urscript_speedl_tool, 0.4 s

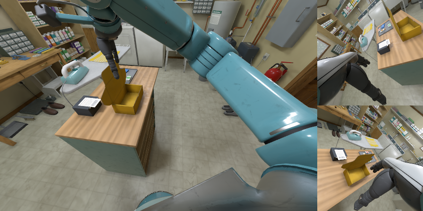R -148 166 343, 0 100 0, -34 0 94, 96, tips 15 -12 123, 21 106 124, 4 106 125. L -485 270 121, 0 100 0, 34 0 -94, 96, tips 15 12 123, 21 -106 124, 4 -106 125. Base. Head -20 46. Camera 556, 0 72 69, 100 0 0

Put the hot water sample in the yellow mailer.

speedl(in_tool([0.000, 0.000, 0.000, 0.00, 0.00, 0.00]), a=5) # right
rq_move(0) # right
set_thumb([0.000, 0.000, 0.000]) # right
set_index([0.000, 0.000, 0.000]) # right
set_middle([0.000, 0.000, 0.000]) # right
speedl(in_tool([0.000, 0.000, 0.000, 0.00, 0.00, 0.00]), a=5) # left
rq_move(0) # left
set_thumb([0.000, 0.000, 0.000]) # left
set_index([0.000, 0.000, 0.000]) # left
set_middle([0.000, 0.000, 0.000]) # left
set_base([0.092, -0.298, 0.489])
set_head([0.00, 0.00])
